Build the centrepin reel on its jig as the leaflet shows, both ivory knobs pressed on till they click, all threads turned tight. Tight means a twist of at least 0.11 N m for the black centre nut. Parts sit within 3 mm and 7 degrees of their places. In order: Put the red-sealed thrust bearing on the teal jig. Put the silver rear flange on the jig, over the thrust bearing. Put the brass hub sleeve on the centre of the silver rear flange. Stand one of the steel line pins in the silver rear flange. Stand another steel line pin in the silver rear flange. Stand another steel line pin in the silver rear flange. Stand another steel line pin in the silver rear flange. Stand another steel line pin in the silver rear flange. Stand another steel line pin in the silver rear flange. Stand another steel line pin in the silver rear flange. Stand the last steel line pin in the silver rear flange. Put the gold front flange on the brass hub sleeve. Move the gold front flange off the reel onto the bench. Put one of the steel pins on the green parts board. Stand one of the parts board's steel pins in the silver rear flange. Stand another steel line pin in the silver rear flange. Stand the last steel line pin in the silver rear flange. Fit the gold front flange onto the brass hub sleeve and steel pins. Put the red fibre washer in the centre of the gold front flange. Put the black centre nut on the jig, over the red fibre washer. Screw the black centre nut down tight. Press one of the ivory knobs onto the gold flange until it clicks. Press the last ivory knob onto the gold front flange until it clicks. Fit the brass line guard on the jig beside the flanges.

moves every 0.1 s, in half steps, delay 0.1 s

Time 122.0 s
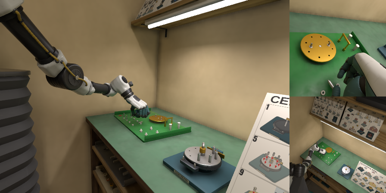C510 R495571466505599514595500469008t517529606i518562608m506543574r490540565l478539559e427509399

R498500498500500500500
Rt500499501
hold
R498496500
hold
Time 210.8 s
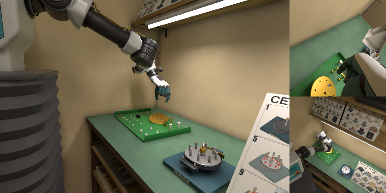C510 R526545482500600500573500431035t515512624i515581625m506543574r490540566l479539560e497485420

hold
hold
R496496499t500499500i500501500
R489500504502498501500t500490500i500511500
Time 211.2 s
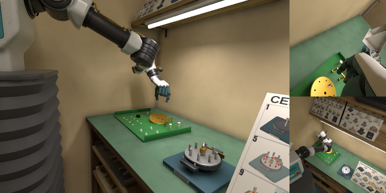C510 R526545482500600500573500431035t515512624i515581625m506543574r490540566l479539560e497485420

R479506512504498501500
R459514524509494502500i500507500
R444522538513492502500
R434528545515492504500
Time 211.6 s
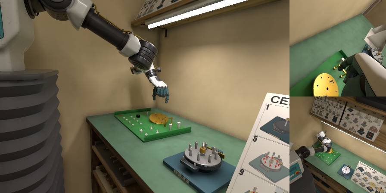C510 R521548486499600504575503433049t515503625i515591625m506543574r490540566l479539560e492492421

R432528547515492504500
R448520536510494503500
R465512524509496502500
R483506510504498501500
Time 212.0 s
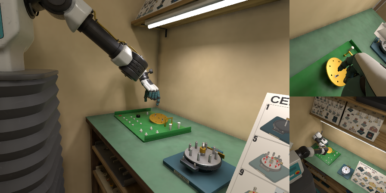C510 R509553495496599512577510437050t515502624i515591625m506543574r490540566l479539560e484501424

hold
hold
hold
B500500499
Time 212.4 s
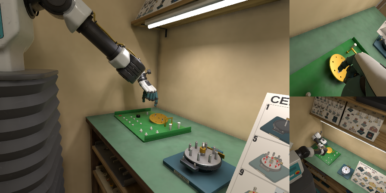C510 R508554495496599513578511438050t515502624i515591625m506543574r490540566l479539560e483502424

B500500490
R498496499 B500501473
B499501455
B499501442
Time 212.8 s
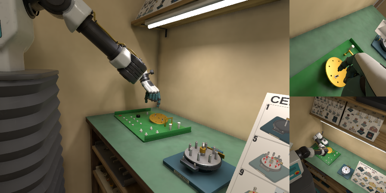C510 R516554487497599513573511433050t515502624i515591625m506543574r490540566l479539560e486502417

B499502437
B499502439
B499501447
B499501463
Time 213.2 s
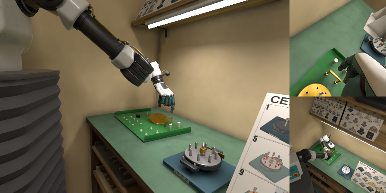C510 R533553461499599514561511421050t515502624i515591625m506543574r490540566l479539560e491502398

B500501482
hold
hold
hold
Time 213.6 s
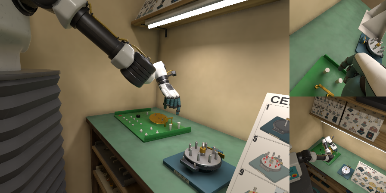C510 R535554457500599514558511419050t515502624i515591625m506543574r490540566l479539560e492502394

hold
hold
R492498505
R485500516504498500500
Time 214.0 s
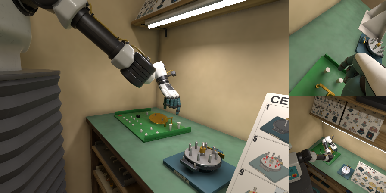C510 R535554457500599513558511420050t515502624i515591625m506543574r490540566l479539560e491502395

R474504533509494499500
R465506546511492498500
R452510558513492499500
R446512567515490499500
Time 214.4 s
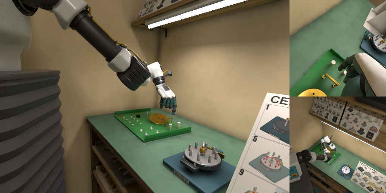C510 R529555466499598520562516423050t515502624i515591625m506543574r490540566l479539560e486507399

R453520561513492499500
R463526546510494497500
R480526524505496498500
R493520508
